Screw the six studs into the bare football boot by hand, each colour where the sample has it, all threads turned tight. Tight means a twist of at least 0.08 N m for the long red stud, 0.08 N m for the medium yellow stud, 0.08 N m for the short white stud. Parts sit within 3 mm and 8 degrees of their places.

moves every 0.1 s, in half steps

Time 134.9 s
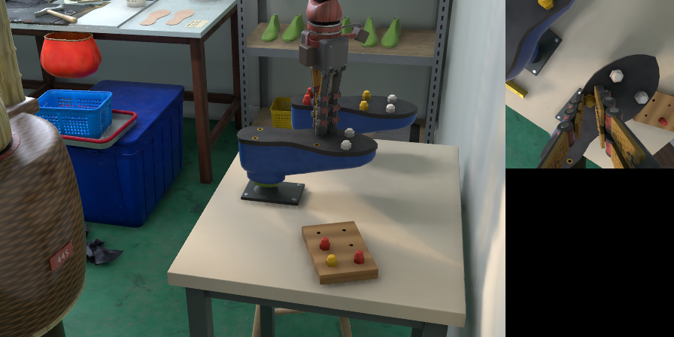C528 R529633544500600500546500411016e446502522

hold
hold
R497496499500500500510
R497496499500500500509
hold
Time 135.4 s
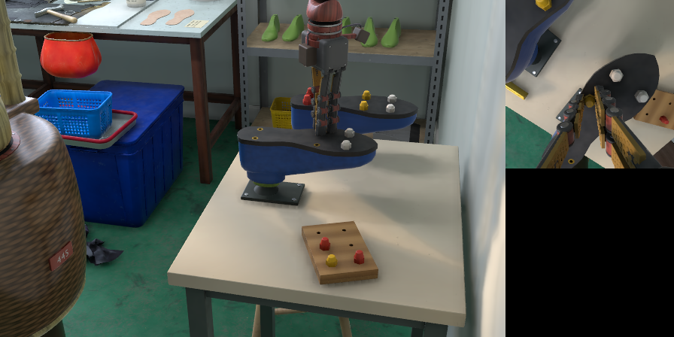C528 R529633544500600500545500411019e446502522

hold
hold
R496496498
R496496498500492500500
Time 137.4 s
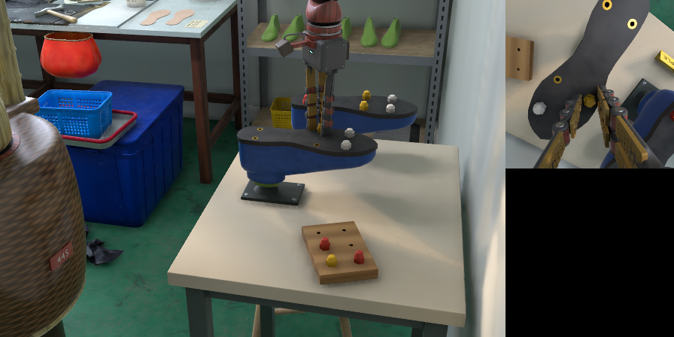C528 R529633544500600500454500589025e445502522

R496496498500384500500
R497496499500386500500
R497496499500386500500
R497496499500392500500
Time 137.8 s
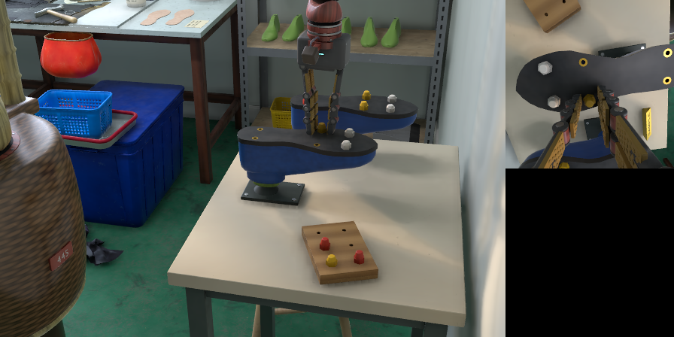C528 R529633544500600500403500526025e445502522

R497496499500432500500
R497496499499474498500
R497496499
hold
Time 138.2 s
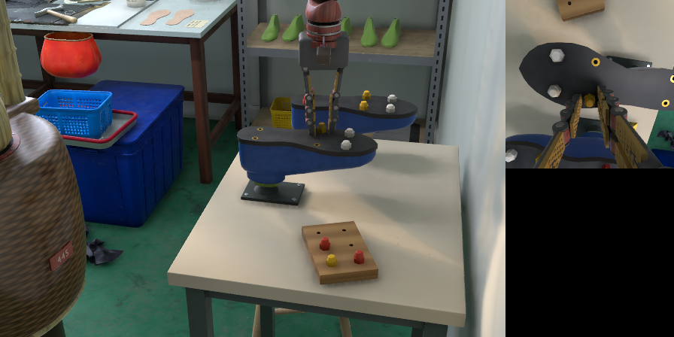C528 R529633544501600500400501505025e445502522

R496496498500500500475
hold
hold
hold
hold
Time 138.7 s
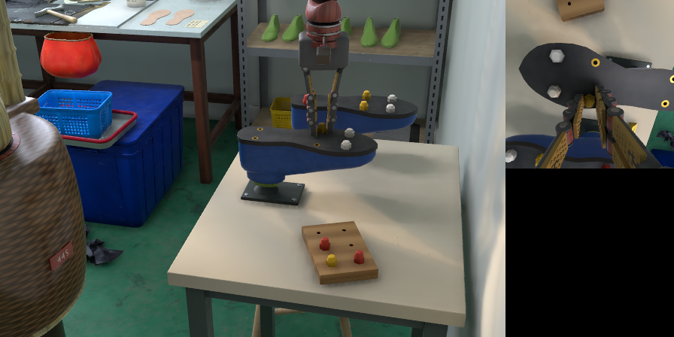C528 R529633544500600500400500505017e445502522

hold
hold
hold
R497496499500508500500
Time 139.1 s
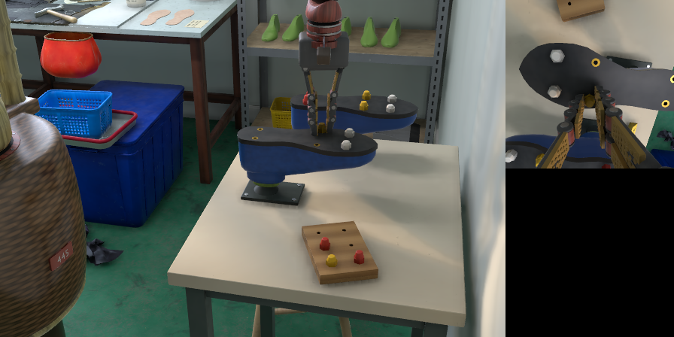C528 R529633544500600500400500506016e445502522

R497496499500548500500
R497496499502590499500
R497496499502610499500
R497496499500614500500
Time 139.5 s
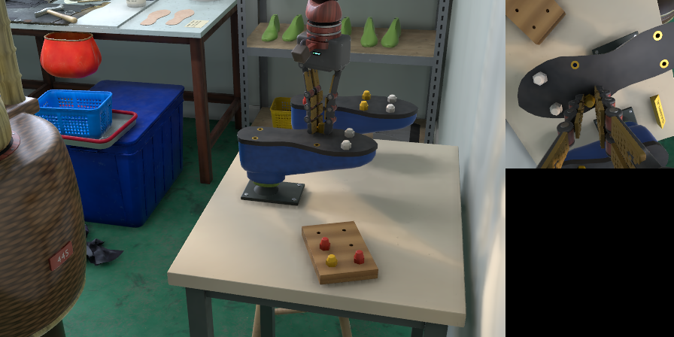C528 R529633544500600500423500564016e445502522

R497496499500614500500
R497496499502614499500
R497496499502616499500
R497496499500616500500
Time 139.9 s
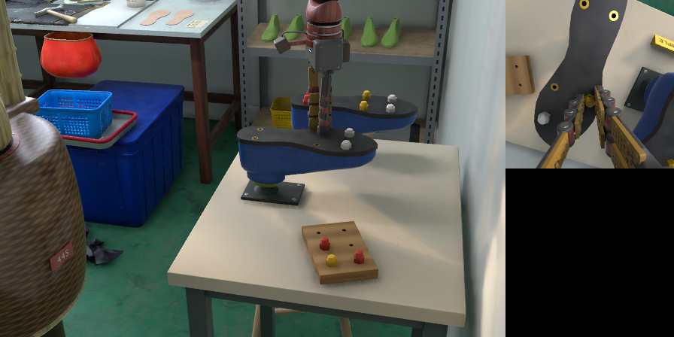C528 R529633544500600500496500600016e445502522

R497496499500614500500
R496496498499614498500
R496496498499616498500
R496496498500616500500
